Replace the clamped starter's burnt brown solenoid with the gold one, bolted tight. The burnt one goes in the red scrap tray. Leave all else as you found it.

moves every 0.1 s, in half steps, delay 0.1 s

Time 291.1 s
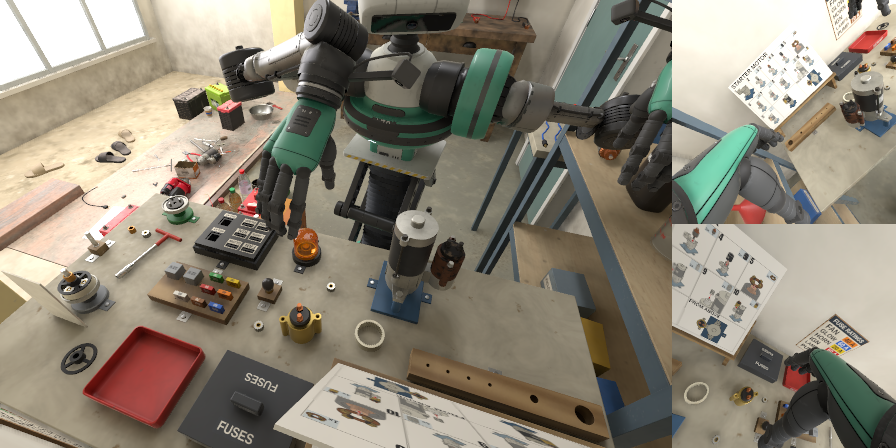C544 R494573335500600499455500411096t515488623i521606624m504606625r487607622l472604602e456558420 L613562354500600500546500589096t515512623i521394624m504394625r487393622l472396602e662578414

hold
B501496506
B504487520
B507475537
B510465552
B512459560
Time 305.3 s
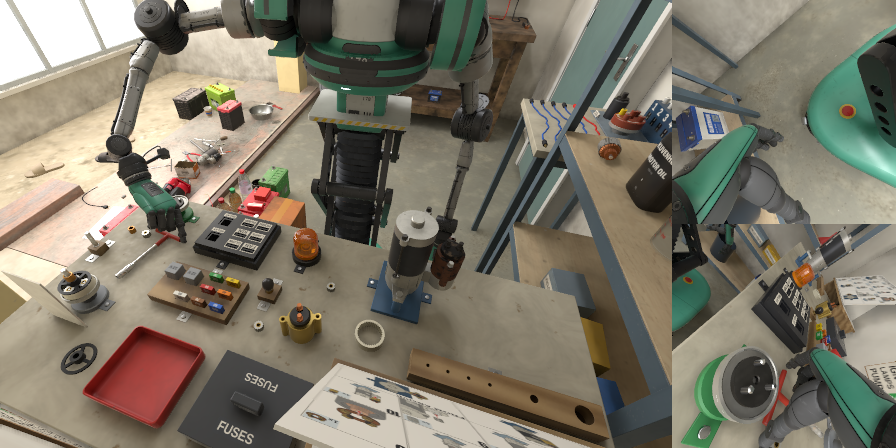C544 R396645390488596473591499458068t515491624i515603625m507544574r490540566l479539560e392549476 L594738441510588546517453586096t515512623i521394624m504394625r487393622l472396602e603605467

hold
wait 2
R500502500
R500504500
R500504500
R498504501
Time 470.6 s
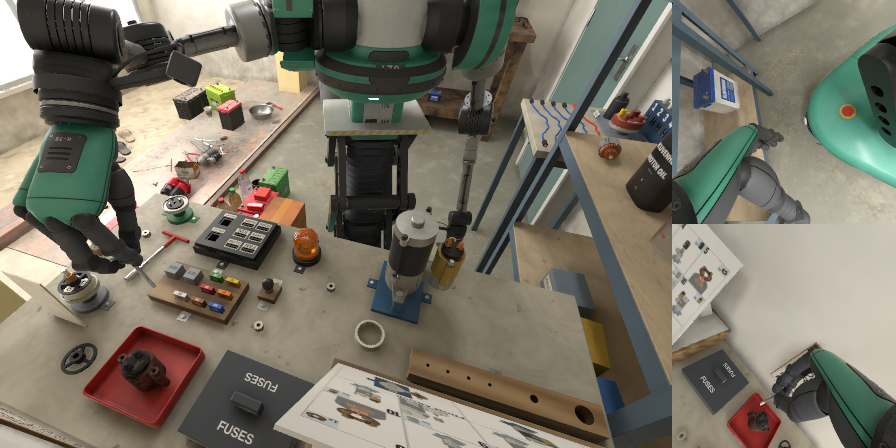C544 R450566309500600499504499400000t515539624i524551625m506555625r490542559l478541554e415545407 L608738448497588547494453588096t515512623i521394624m504394625r487393622l472396602e608606476

R625500549499454498500e500502500
R625500549498454497500
R625500549499454496500
R626500550500454497500
R626502550499454498500
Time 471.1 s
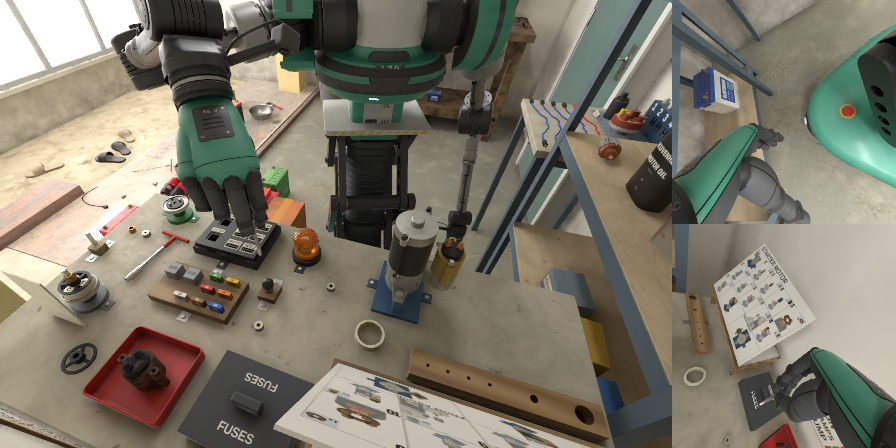C544 R483565323502600498545498411000t515539624i524551625m506555625r490542558l478541553e417546404 L608738448497588547494453588096t515512623i521394624m504394625r487393622l472396602e608606476

R625502549499456498500
R625500549499456498500e537504459
R625500549498454497500t499504499
R623500550498454497500t499503499
R623498550500456497500t499504499r500500501
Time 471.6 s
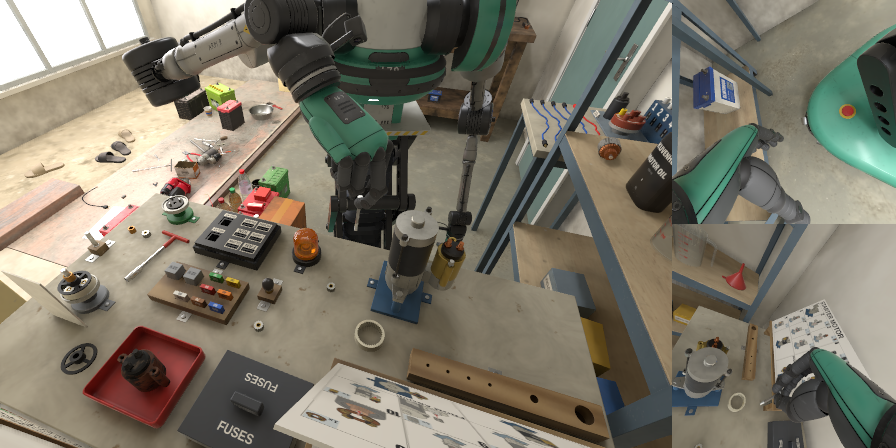C544 R517566336504600498578495437000t514539624i524551625m506555625r490542558l478541553e428549393 L608738448497588547494453588096t515512623i521394624m504394625r487393622l472396602e608606477

R623498550499456498500t500504499
R625500549498454497500t500503499i500499500l501500501
R623500550498454497500
R618504546499458498500t499504499e583500464
R596528538499466498500i499498499
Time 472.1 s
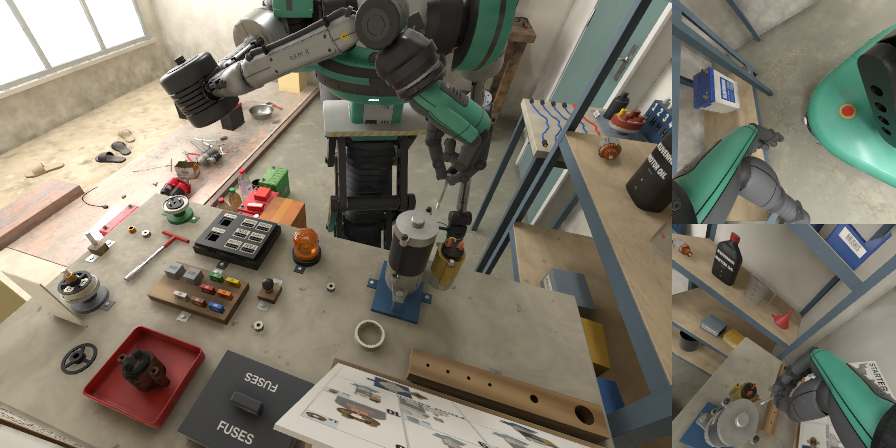C544 R550566349506600499596494474000t515539624i524551626m506554625r490542560l479541554e450551381 L608738448497588547494453588096t515512623i521394624m504394625r487393622l472396602e608606477

R568558526499476498500t500505498i499497499m500497498
R534596515499488498500t500506498m500496498r500500499l500500499
R508612504t500505499
R497578500t500504499i500498499m500497499
R497528500
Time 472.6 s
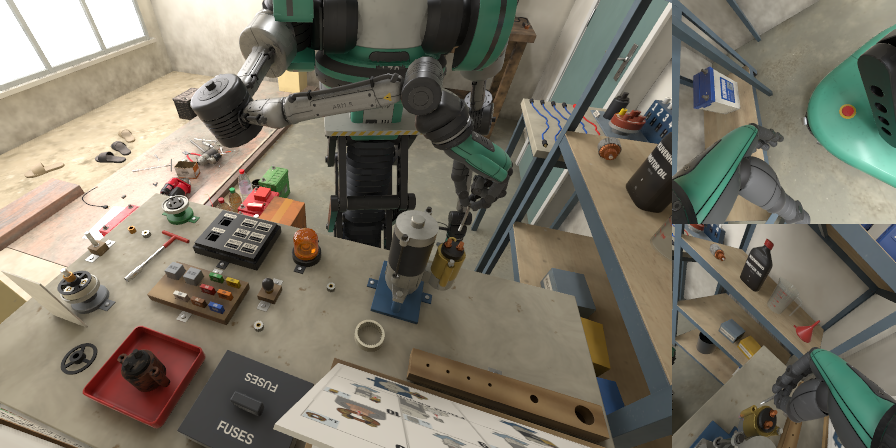C544 R559587353507600499599493485000t514539624i524550625m506554625r490542559l478541553e455561382 L608738448497588547494453588096t515512623i521394624m504394625r487393622l472396602e608606476

Rr500500501l500500501
hold
hold
hold
R497498500
R499498498
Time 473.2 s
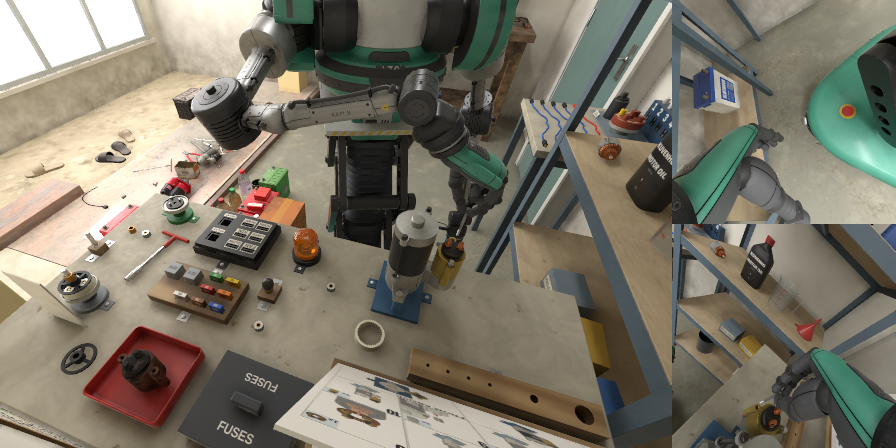C544 R559587353507600499599493485000t514539624i524550625m506554625r490542560l478541554e455561382 L608738448497588547494453588096t515512623i521394624m504394625r487393622l472396602e608606476

hold
R500498500
hold
hold
R494506502499500498500
R491510504
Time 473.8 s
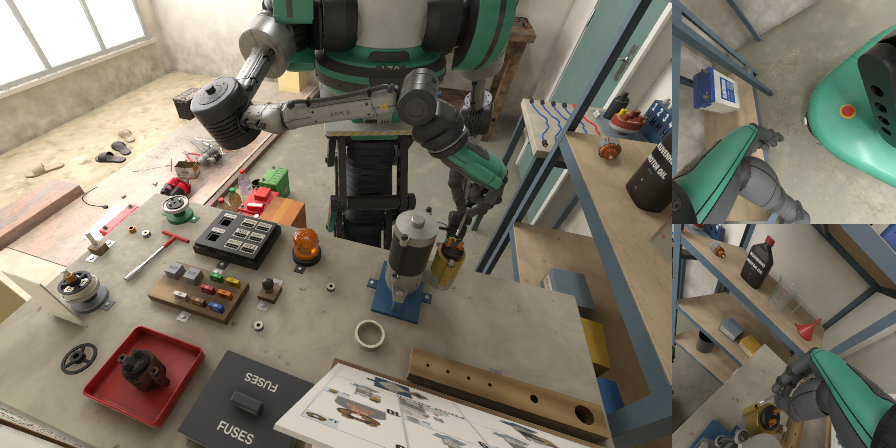C544 R559587353507600499599493485000t514539624i524550625m506554625r490542560l478541554e454561382 L608738448497588547494453588096t515512623i521394624m504394625r487393622l472396602e608606476

R492512503
R496510501
hold
hold
hold
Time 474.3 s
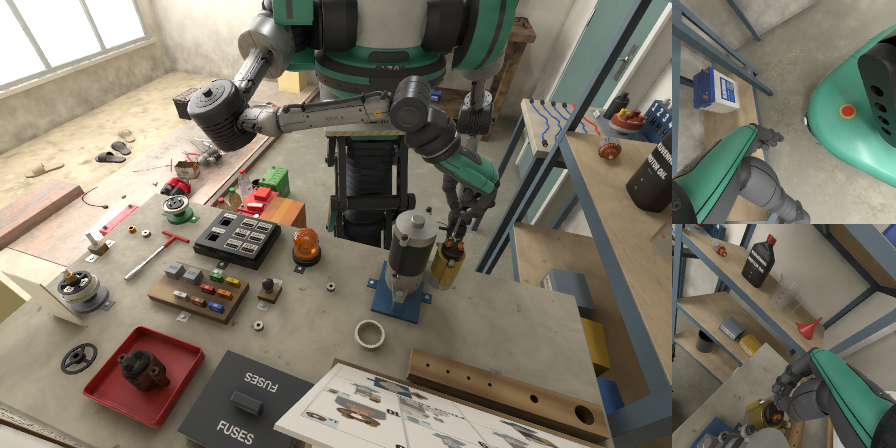C544 R558590353508600498599492485000t514539624i524550625m506554625r490542560l478541554e453562383 L608738448497588547494453588096t515512623i521394624m504394625r487393622l472396602e608606476

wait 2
R503500500
R503502500
R502506499
R500508500
R500506500
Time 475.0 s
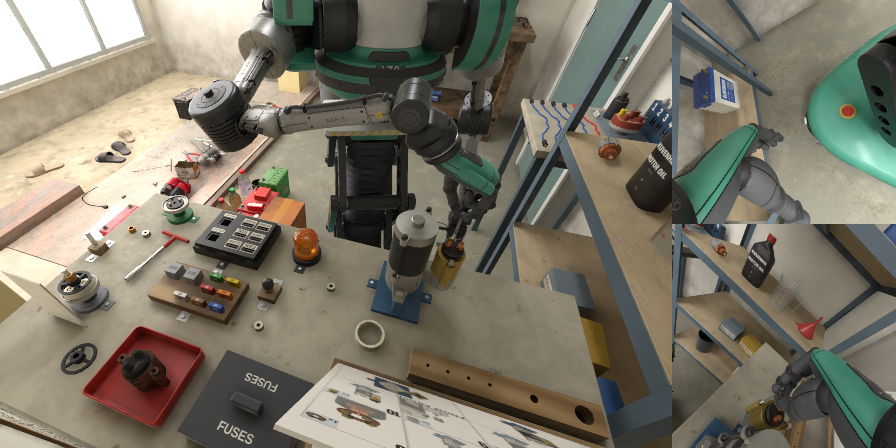C544 R558591353508600498599492485000t514539624i524550625m506554625r490542560l478541554e453563383 L608738448497588547494453588096t515512623i521394624m504394625r487393622l472396602e608606476

R500506500
R500508500
R500508500
hold
hold
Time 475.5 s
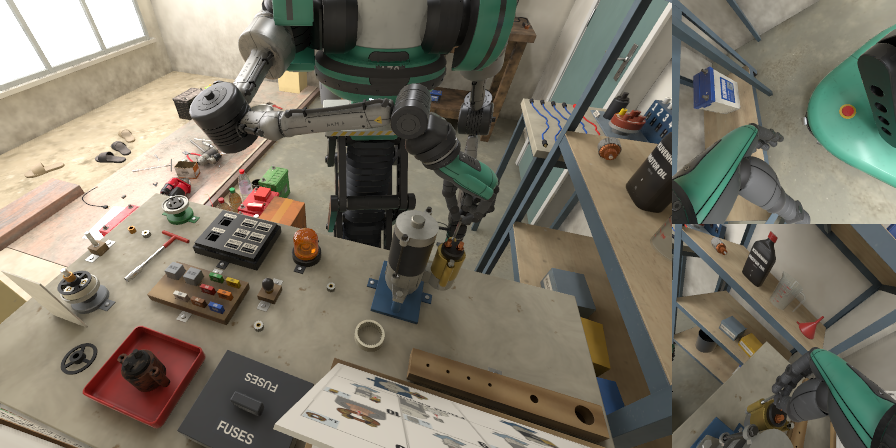C544 R558592353508600498599492485000t514539624i524550625m506554625r490542560l478541554e453563383 L608738448497588547494453588096t515512623i521394624m504394625r487393622l472396602e608606476

hold
R498508501t501503499
R498518501
R500524500e497504502
R502526499
R500528500
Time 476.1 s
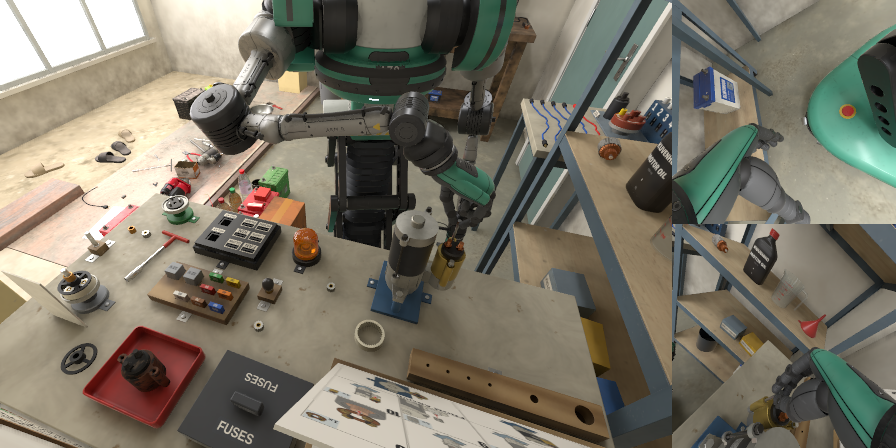C544 R558596353508600498599492485000t515538624i524550625m506554625r490542560l478541554e452565384 L608738448497588547494453588096t515512623i521394624m504394625r487393622l472396602e608606477

R500530500
R500524500
R500518500
R500508500497500500500
R500502500
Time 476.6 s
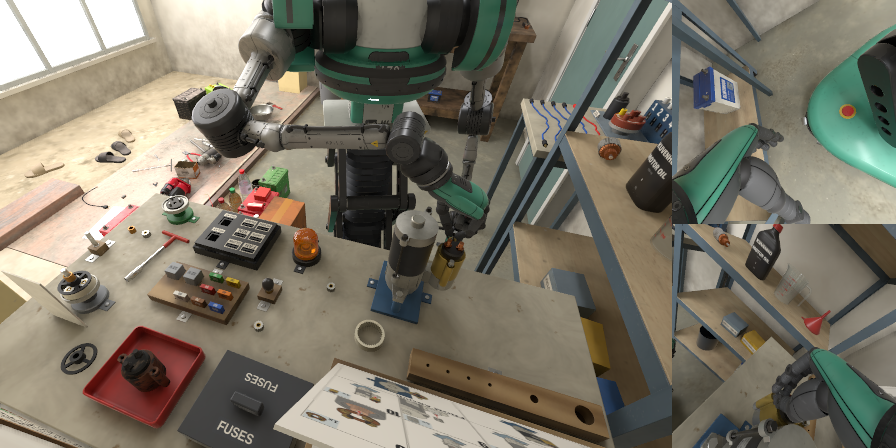C544 R558603353508600498599492485000t515538624i524550625m506554625r490542560l478541554e452567385 L608738448497588547494453588096t515512623i521394624m504394625r487393622l472396602e608606477

R500500500500500500500
hold
Rt500503499m500498499
Rt500501500i500499500m500499500
Rt500499500i500501500m500501500
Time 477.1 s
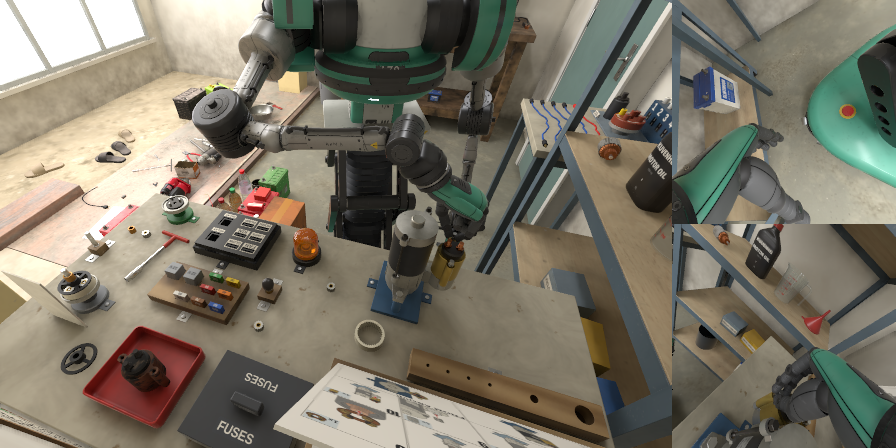C544 R558603353508600498599492485000t515538624i524550625m506554625r490542560l478541554e452567385 L608738448497588547494453588096t515512623i521394624m504394625r487393622l472396602e608606476

Rt500499500i500502500m500502500
Rt500498500i500503500m500502500
Rt500497500i500503500m500503500
Rt500494500i500507500m500506500r500500501l500500501
Rt500496500i500508500m500505500r500500502l501499502
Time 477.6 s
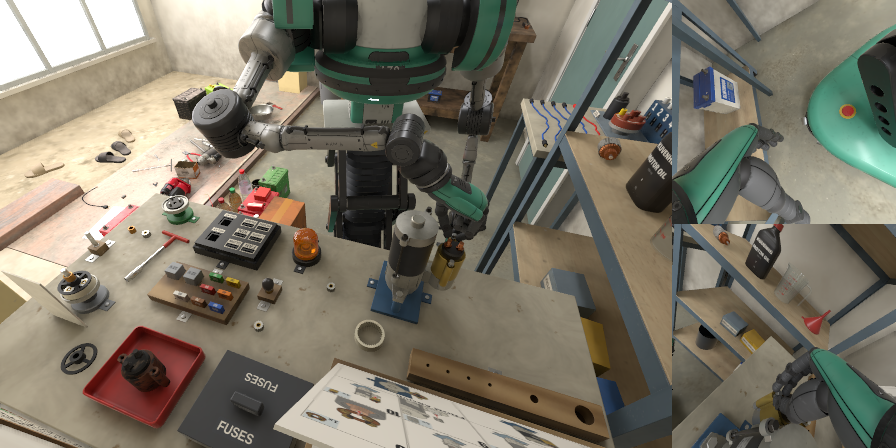C544 R558603353508600498599492485005t515535624i524554625m506557625r490542560l478541554e452567385 L608738448497588547494453588096t515512623i521394624m504394625r487393622l472396602e608606477

Rt500498500r500500503l501499504
Rl501499503
Rr500500502l500499502
Rr500500502l500500502
R500498500i499500500
R500490500r500499501
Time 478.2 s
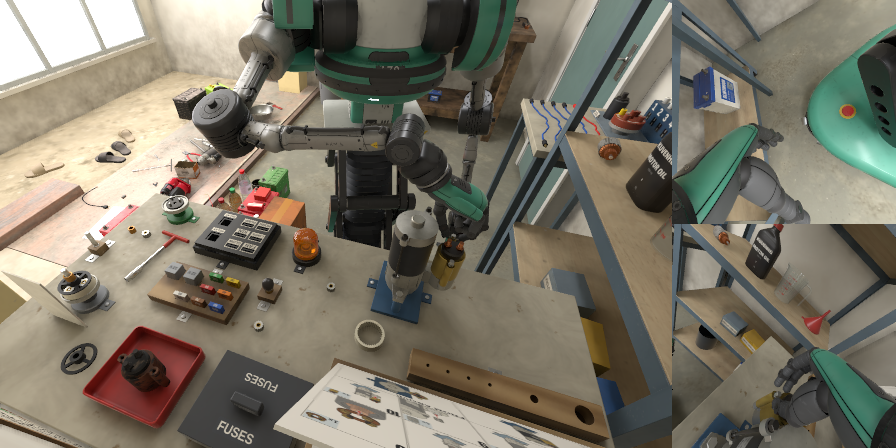C544 R558603353508600498599492485014t515532624i524561625m506561625r490541564l479539559e452567385 L608738448497588547494453588096t515512623i521394624m504394625r487393622l472396602e608606477

R501476502r500499501
R501456502
R498436501
R498416501r500500501
R500408500
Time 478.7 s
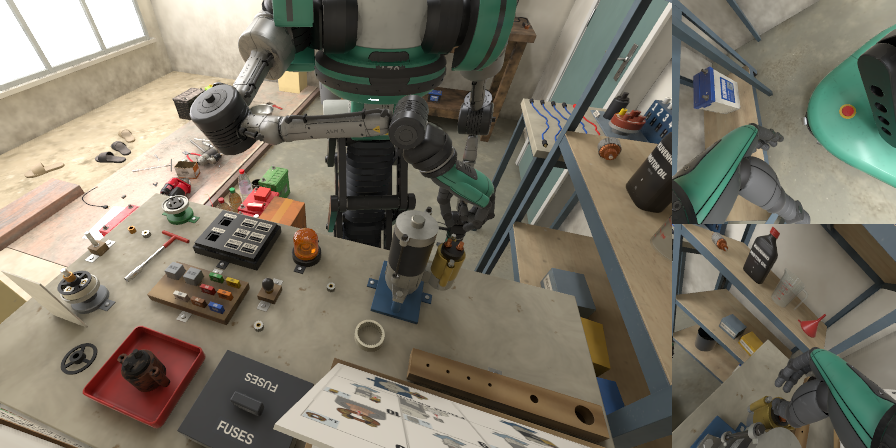C544 R558592353508600498599492485014t515532624i523561625m506561625r490540565l479539560e453562383 L608738448497588547494453588096t515512623i521394624m504394625r487393622l472396602e608606477

R500440500
R500480500
hold
R500500500
hold
hold
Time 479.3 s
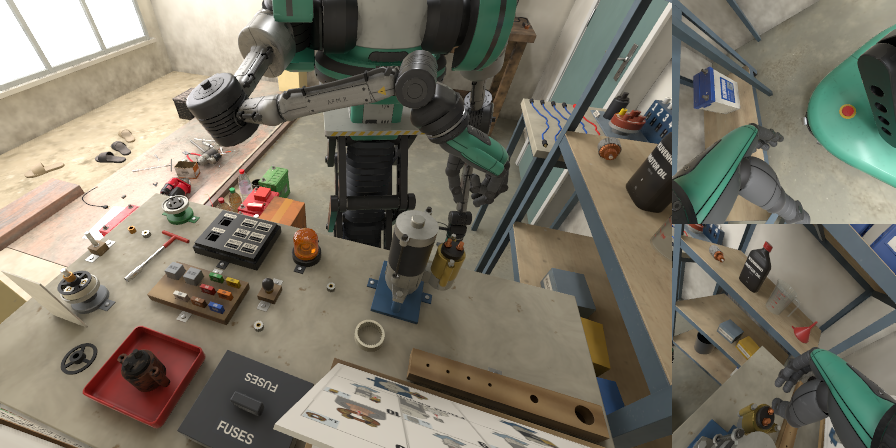C544 R558582353508600498599492485014t515532624i523561625m506561625r490540566l479539560e454559381 L608738448497588547494453588096t515512623i521394624m504394625r487393622l472396602e608606477

hold
R501500502
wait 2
R500500500
hold
Rt500499500i500503501
Rt500490502i500513503m500493494
Rt500474502i498529502m499482476
Rt500463500i495536499m500483461
Rt500466497i495531496m500490462
